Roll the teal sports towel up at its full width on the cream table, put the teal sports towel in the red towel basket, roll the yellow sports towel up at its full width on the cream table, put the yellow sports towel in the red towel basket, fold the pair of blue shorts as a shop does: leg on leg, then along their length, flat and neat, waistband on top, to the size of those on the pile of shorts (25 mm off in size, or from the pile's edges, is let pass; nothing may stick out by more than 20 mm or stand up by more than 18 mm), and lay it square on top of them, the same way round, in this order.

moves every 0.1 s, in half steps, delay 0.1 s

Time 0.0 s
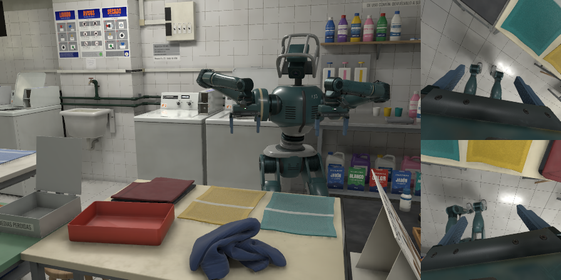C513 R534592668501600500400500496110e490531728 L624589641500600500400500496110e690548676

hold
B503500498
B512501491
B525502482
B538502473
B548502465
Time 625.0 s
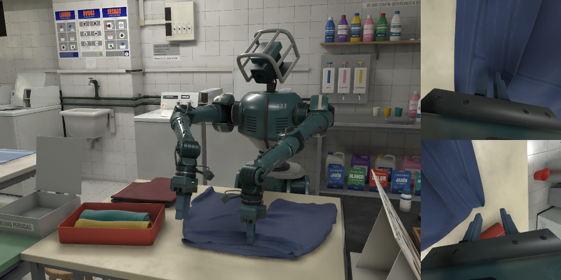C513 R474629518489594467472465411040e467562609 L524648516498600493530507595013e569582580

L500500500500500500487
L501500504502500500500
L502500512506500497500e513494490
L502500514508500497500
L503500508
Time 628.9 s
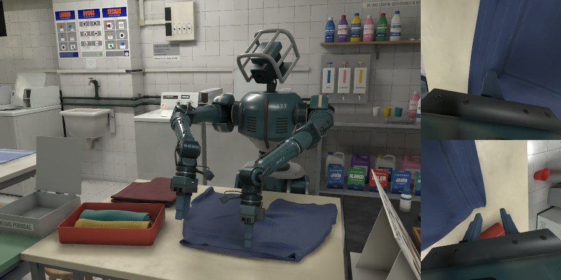C513 R474629518489594467472465411040e467562609 L521648508491595471529530591000e580576572

L499484494
L500468500
R500500500 L503458504
L501458506500500500510
L506458511e523458490
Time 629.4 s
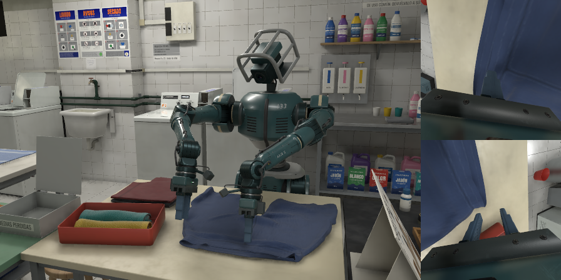C513 R474629518489594467472465411040e467562609 L521642508490595469529533590000e582571571

L509458517502500500517e523452490
L513458518504500499500
L511458518506500499511
L511458518
L511458518504500499512
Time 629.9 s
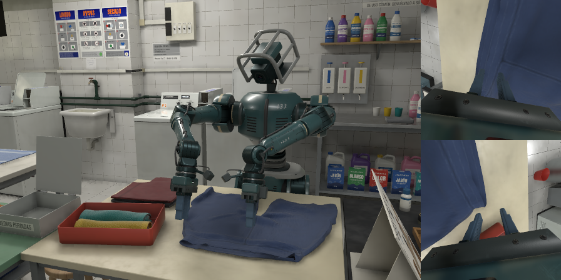C513 R474629518489594467472465411040e467562609 L523631512491595471529530591030e588561569

L513458516504500499500
L511462516
L508476511
L503490504502500500500
L500500500
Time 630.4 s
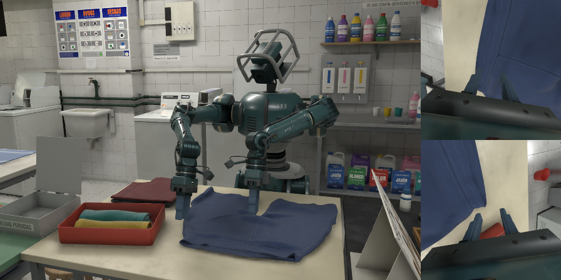C513 R474629518489594467472465411040e467562609 L526622516491596473529528591040e594553568

hold
hold
hold
L519512493502500500493
L538524486504500497486e523506494
L552532481504500497500e531508491
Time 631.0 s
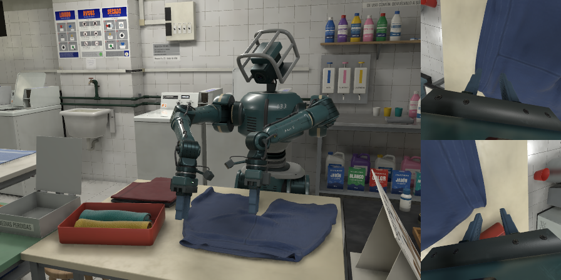C513 R474629518489594467472465411040e467562609 L527623515491596474529527592035e594554568

L548530482504502499493e529508491
L550530482506500499500e529514491
L548530482506500497493
L548530484504500497500
L546528484504500497500
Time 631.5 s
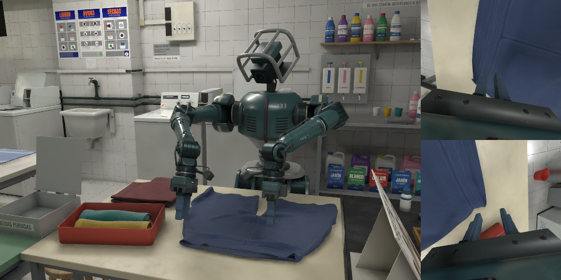C513 R474629518489594467472465411040e467562609 L540631510493597478530523593012e602557565

L531518489
hold
hold
hold
hold
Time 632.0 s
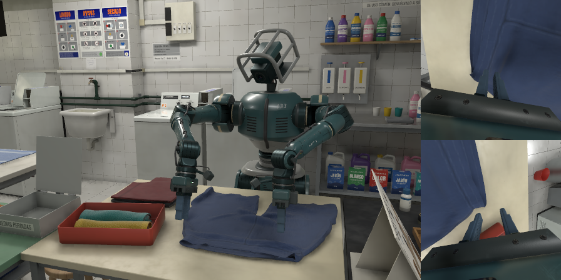C513 R474629518489594467472465411040e467562609 L546635508494598480530521593012e605559564

hold
L496516487496500503496
L491534473492500503488
L489546467490500504500
L489544469490500504500
L495532481
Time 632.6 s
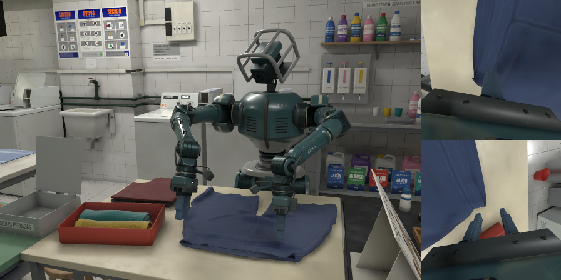C513 R474629517489594467472465411040e467562609 L544640503492597476529525592000e602564564

L499520492
L499514496
L500516498
L500516498
L500514498
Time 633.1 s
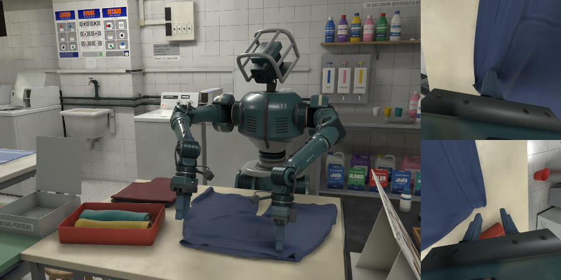C513 R474629518489594467472465411040e467562609 L544647501491596474529528592000e599570565

L497508496498500500500
L497502492496500501500
L496500490496500501500
L498502490496500503500
L498500490494500503500
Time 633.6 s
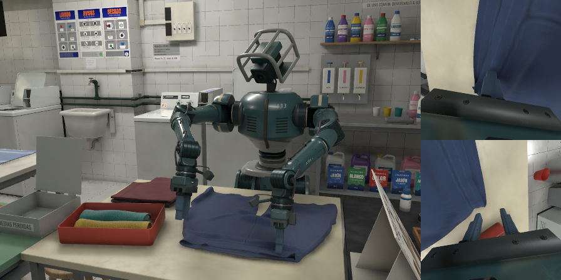C513 R474629518489594467472465411040e467562609 L543648499491596472529530591000e598572565

L498500490494500501500
L496500488494500501500
L496498490
Re500498500 L501484494e502484500
L504468499
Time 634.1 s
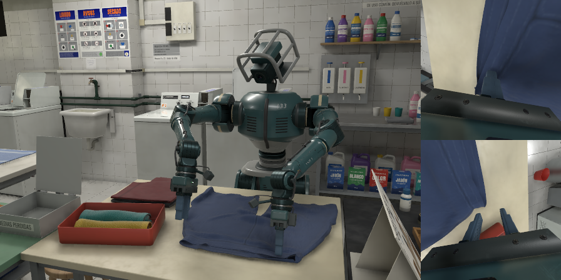C513 R474629518489594467472465411040e467562609 L542648497489594468529534590000e598572565

L506456501498500500500
L511458502500500500510
L519458507502500500500
L528458512504500499520
L535458513504500499500
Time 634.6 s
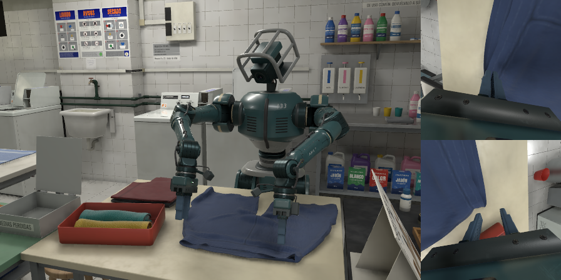C513 R474630517489594467472465411040e467562609 L545637498489594468529534590013e605562564

L537458514506500499513e538462500
L535458514506500499500e535460502
L535458514506500497512
L535458514
L533462513504500499500
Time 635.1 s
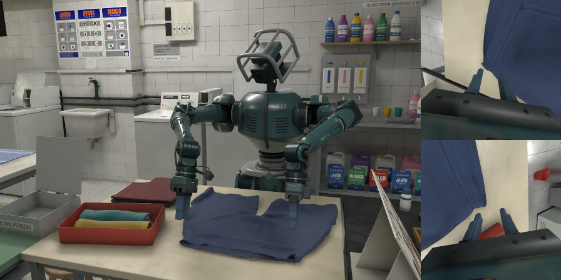C513 R474629518489594467472465411040e467562609 L554627501491595472529530591039e613554565

L521476507504500499500
hold
L500500500
hold
L501498504500502500500
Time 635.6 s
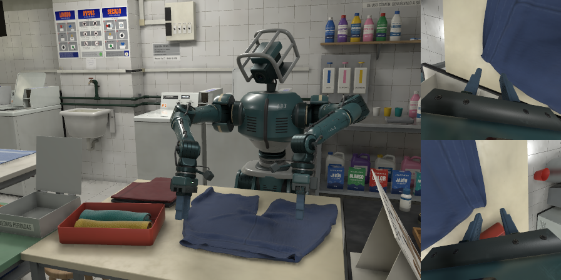C513 R474630518489594467472465411040e467562609 L558622502491596474529528592041e618551565

L503492520502514498500
L505484540503528495500
L507480552503536493500
L507480552503536493503
L507482552503536493500e530478511
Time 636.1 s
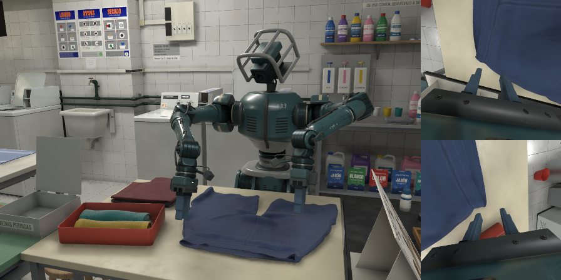C513 R474629518489594467472465411040e467562609 L560619511490597477548525584041e625547567

L507482552505536493500e526478512
L507480554505536493500
L507480552505534495500
L507480552503534493500
L507482552503536493500
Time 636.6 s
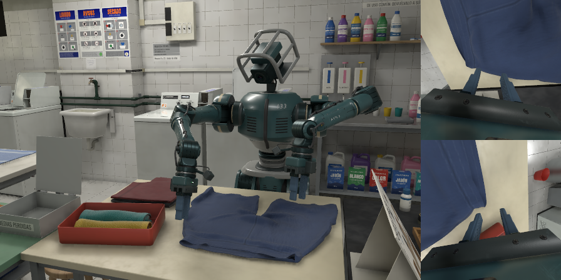C513 R474629518489594467472465411040e467562609 L562614524489598484573519566044e632543570

L507480552503536493500
L509480551505536493503e520484511
L509480551505536493500e516484512
L507480552505536493500e516486512
L509482551505534493500
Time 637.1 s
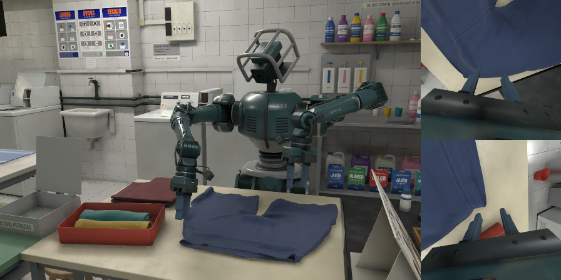C513 R474629518489594467472465411040e467562609 L563609537490599489590513541047e637540572

L509480551503534493500
L509480553503536495500
L509480551505536493503
L506480550505536493500
L507480552503536493500e508486509
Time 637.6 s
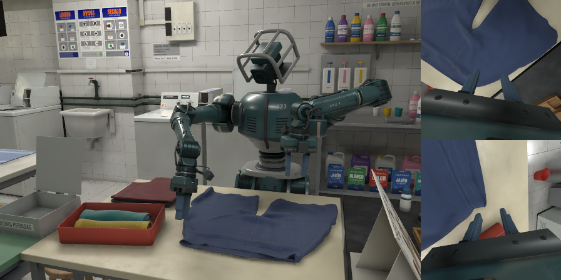C513 R474629518489594467472465411040e467562609 L566604550493600495599507511050e641538574

L509480551503536493500e508484511
L510480551503534493500e508486509
L509482551505534493500e507492507
L508482547505534495500e505492505
L505488532503522495500
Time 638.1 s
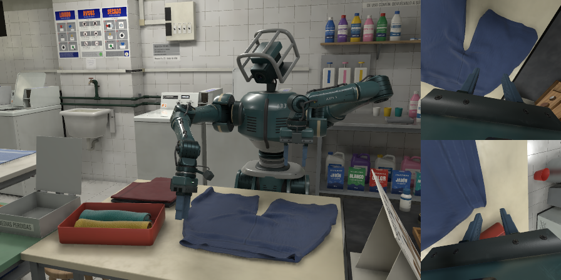C513 R474629518489594467472465411040e467562609 L568599563498600498598501479050e643535576

hold
hold
hold
hold
B499498502
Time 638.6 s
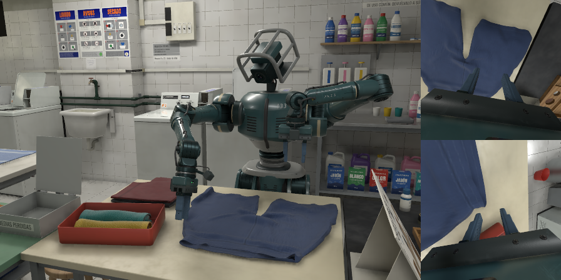C513 R474630518489594467472465411040e467562609 L569597567500600500595500470050e643534577

B497494504
B495489508
B494484511
B493480514
B491476516
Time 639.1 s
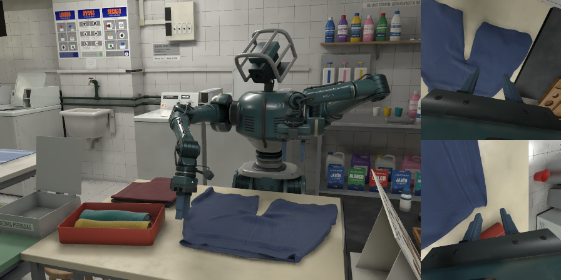C513 R474629519490594467474465410040e464562610 L567597571500600500596500472050e641534583

B490473519
B489469521
B488466523
B487464525
B487463526
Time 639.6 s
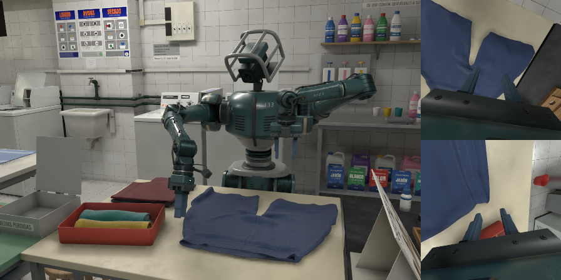C513 R472629522492594466480465408040e457562612 L562597580500600500598500479050e635534596

B486462527
B486460528
B486460528
B486460528
B486462527
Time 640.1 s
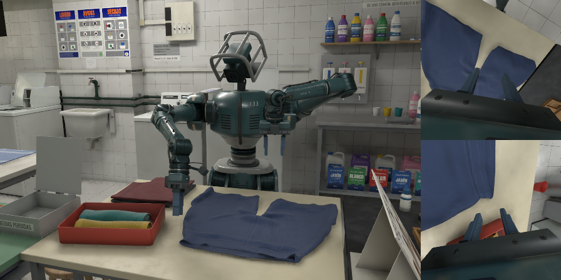C513 R470629526496594466489465407040e446562614 L554597593500600500599500488050e625534616

B486463526
B487466524
L500500500 B488468522
B490471520
B491474518
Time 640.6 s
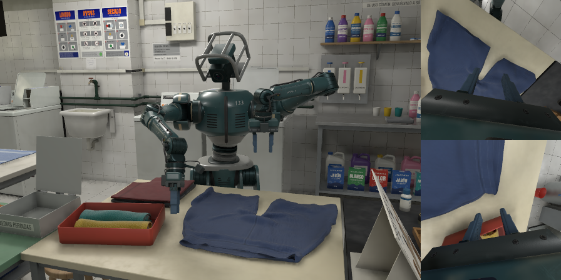C513 R467629530499594465498465406040e434562616 L544597605500600500600500498050e611534636

B492478516
B493482513
B495486509
B497491506
B498496503
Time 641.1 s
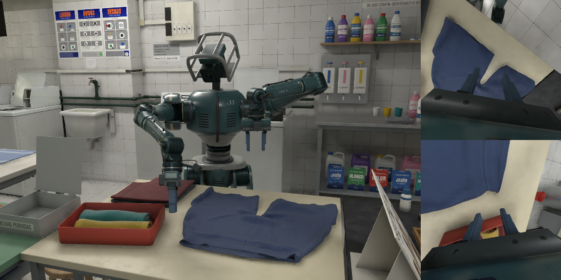C513 R466629532501594465502465406040e430562616 L539597610501600500600499503050e606534643

hold
hold
hold
hold
hold
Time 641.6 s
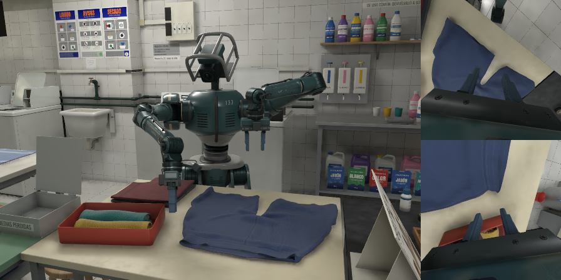C513 R466629532501594465503465406040e429562616 L539597611500600500600500503050e605534644

R504500499501488506500 L483512505500504500500
R508502501500474512500 L463524508500508500500
R510504500501468516500 L453532510500510500500
R510504498501468516503 L453532510500510500500
R510502498501470516500 L455532511500510500500
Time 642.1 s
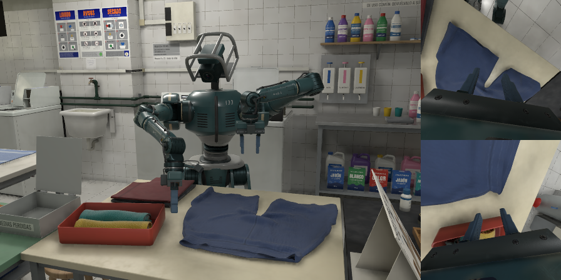C513 R467630532499594465519466408040e431562616 L532601612501600500600499499050e601535640

R510504500503470516500 L455530511500508500500e464500476
R508504501503470516500 L455530511500508502500e464500478
R510504498501468516500 L455530511500510502500
R510502498501468516500 L455530511500510500500
R510502498501470516503 L455530510500510500500
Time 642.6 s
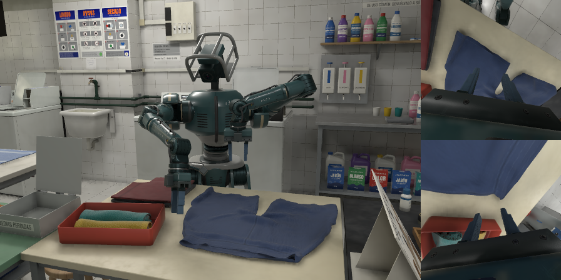C513 R470631532495594466551473419043e436564615 L520610616500600501599500489050e589536632

R510502498500470514500 L455530510498510500500
R510502500500470514500 L457530511500508502500
R510502498501470516500e514496500 L455530511500508502500e456508481
R510502498501468516500e518494497 L455530510500510500500
R510502498501468516500 L455530510498510500500
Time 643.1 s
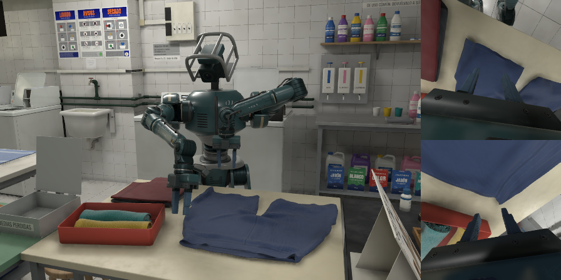C513 R472631532492593464573481434046e438564615 L509617618500600501598500482050e580539627

R508502499503470516503 L455532511500510500500
R510504498503470516500 L455532511500510500500
R510502498501470516503 L455530510500510502500
R510502500501470516500 L455530510500508502500
R510502500500470514500 L459528511500508500500
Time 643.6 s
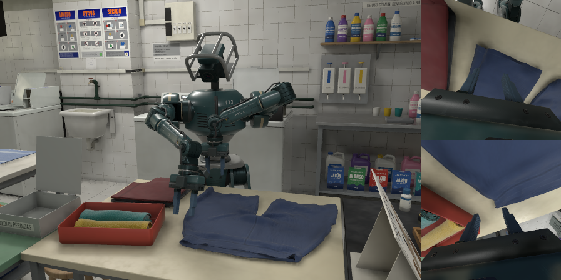C513 R475632532488592462591495459050e442564615 L496626621500600500596500473050e565544622

R506502499501482508500 L473518507
R502502500500494502500
R500500500
R500500500500500500500
hold
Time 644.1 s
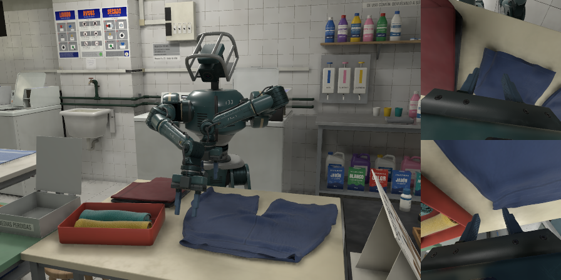C513 R476632532488591461595500470050e442565615 L492629622500600500595500470050e561546621

hold
R503518504498488500497 L497520509e492502499
R505534505496476501494 L495538517
R505542505494472503500 L492548524500502500500
R507538503494474503500 L491544522
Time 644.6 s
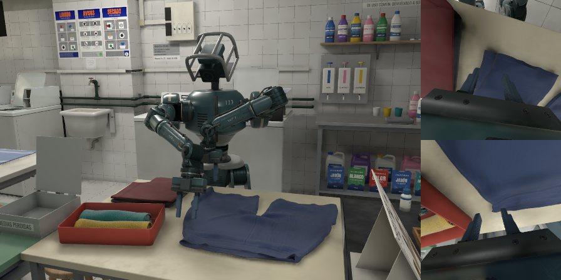C513 R476636532491591459597500478044e440566615 L491633624500600500595500470050e560547621

R504532499496482501500 L496538513
R501524494 L499530504
R498518490 L502526500
R500518490 L502524500
R499518492 L500522500
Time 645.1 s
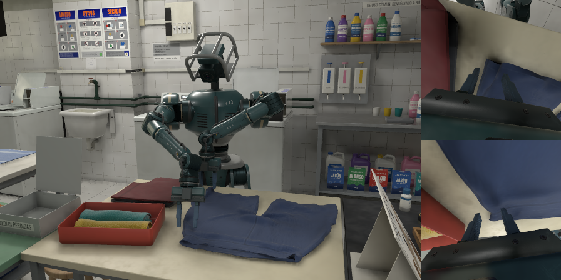C513 R477643531496590456600500490044e438570615 L490643627500600500595500469050e557553620

R499520492 L500524500e492506499
R498518490 L500524500e490504500
R499518492 L500522500e494508499
R499510494 L500514500e498508498
Le500506498
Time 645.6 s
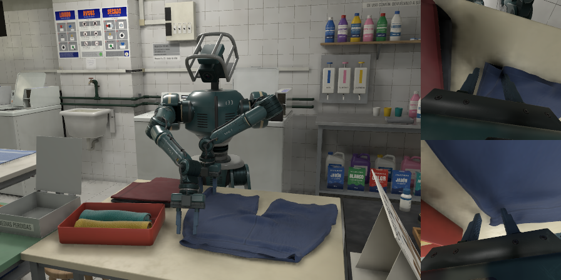C513 R477648529496590456600500490044e442575615 L490649627500600500595500469050e555555619

hold
hold
hold
hold
R502500500500500500496 L502500500500500500495
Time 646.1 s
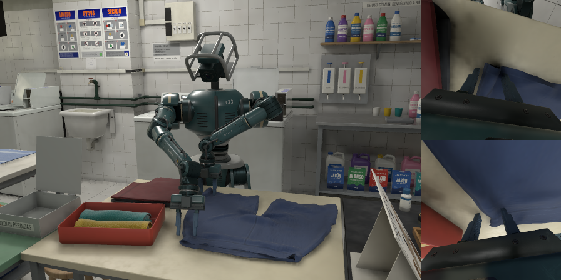C513 R477649529496590456600500490044e443575615 L490649627500600500595500469050e555556619

R504502499500500500491 L502500498500500500490
R504502499 L504500497
R504502499502500500495 L504500497498498500494
L504500499
R502500500500500502495 L504500499500500500494
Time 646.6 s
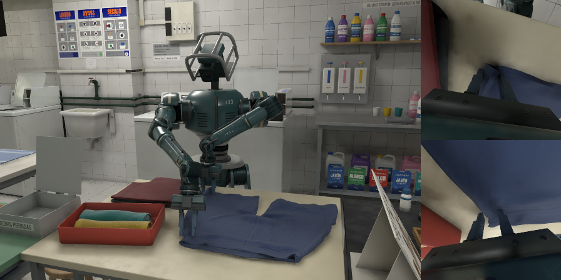C513 R478649529496590457600500490030e444576615 L491649626500600499595500470034e555556619

R502500500 L504502497
R504500499500500500495 L504502497500500500494
R504500499 L504502499
R504500499500500500495 L504502499500500500494
R504500499 L504502499
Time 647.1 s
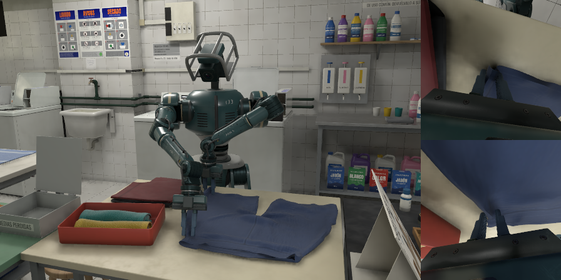C513 R479649529496590457600500490016e445576615 L492649626500600499595500470019e556555619

R504500499500500500493 L504502499500500500492
R506502499500500500493 L508500499500500500492
R508502499 L510500496500500502494
R506502499500500500495 L508502497500500502495
hold
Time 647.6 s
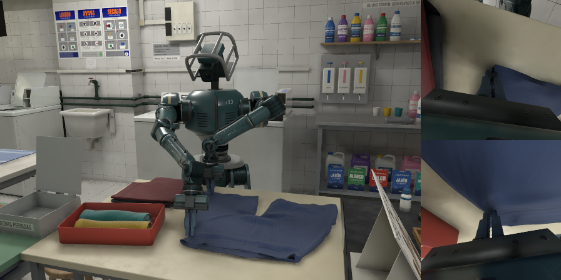C513 R480649529495590457600500490004e447577615 L494649625499600499595500470005e558555619

R500502500
hold
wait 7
R500498500 L502496502502500498500
R502496500 L502490502
R502492500 L502486500
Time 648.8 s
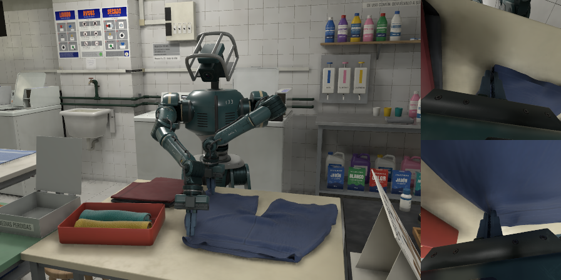C513 R480648529495590457600500490003e447577615 L494648626500600500595500470005e558555619

R502490500 L502484500
R500490500 L502484500
R500492500 L502484500502502500500
R502488500498500500500 L506478499
R506486499 L512472496500500500500
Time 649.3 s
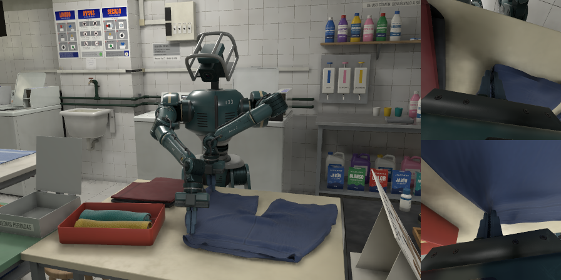C513 R481646529495590457600500490003e446575615 L495644625500600501595500469005e560553619

R508484499498498498500 L514466498
R508484499498498498500 L514466498e518474509
R506484499496498501500e494484499 L513466496
R508484499496498501500e500478500 L512466498
R508482499e502482500 L513466496
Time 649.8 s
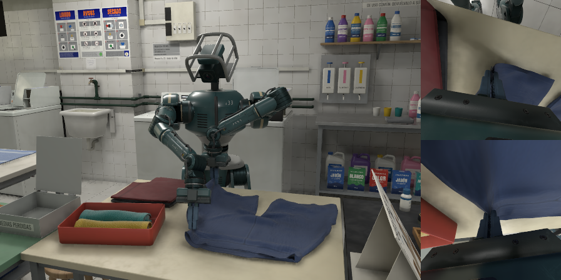C513 R482642528496589454600500492003e445572615 L498636624500600500595500469005e565547621

R508484499498498500500 L514468498
R506486499496498501500 L514468498
R508484499496498501500 L514466498
R508484499498498500500 L517468495
R510486498498498500500 L519468495
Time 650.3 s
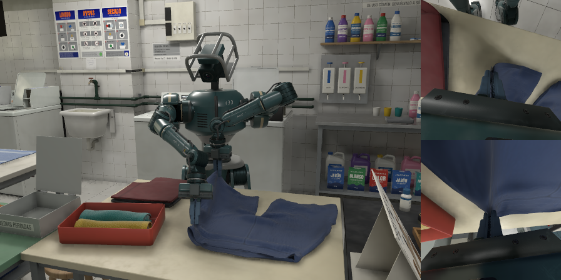C513 R484638528497587452600500493003e445569615 L502627624500600500595500470005e570543623

R510486498 L521468494
R512486498498498498500 L521470494
R510486498 L521470494
R510486496498498500500 L521470492e523482514
R512486496496498501500 L521468494
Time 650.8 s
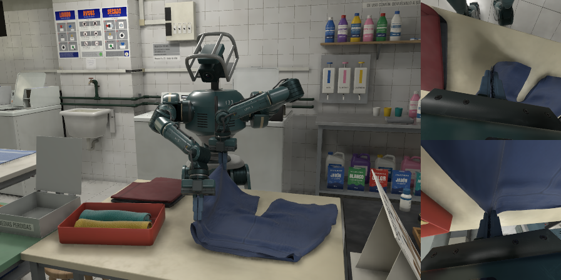C513 R487635528498587450600500495003e445567615 L507619622500600500595500470005e577539626

R512486498 L521468494
R510486498 L521468494
R510486498498498500500 L521470494
R510486496 L521470494
R510486496498498500500 L521470494
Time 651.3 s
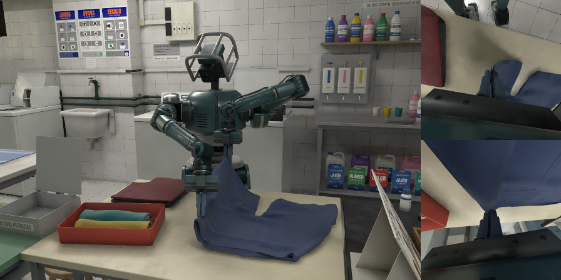C513 R490631527498586448600500496003e447565615 L513610620500600500595500469005e585535631

R510486498 L521470494
R510488498498500500500 L519472495
R506492499498500500500 L514480498e510488513
hold
hold
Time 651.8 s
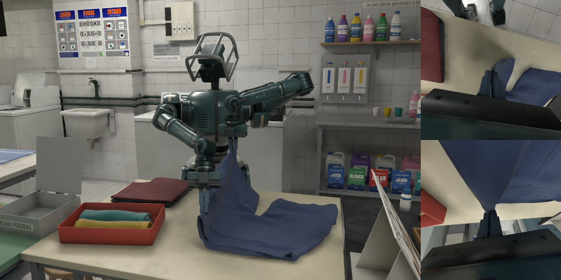C513 R492628527498585447600500497003e448564615 L517605619500600500595500469005e589534634

hold
L500500500
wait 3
B501501500
B502505500
L500500500 B505510500
B507516500
